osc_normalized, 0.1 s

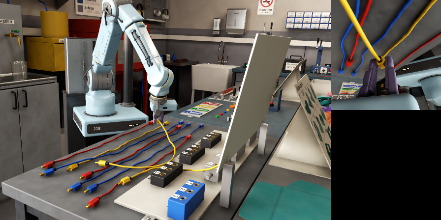R 434 139 54, -25 6 -97, -20 -98 -1, 15. Camera 1506 -349 393, -87 43 -24, 43 90 4

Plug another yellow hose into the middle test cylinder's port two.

[0.043, 0.012, 0.166, -0.029, -0.127, -0.005, 0.99]
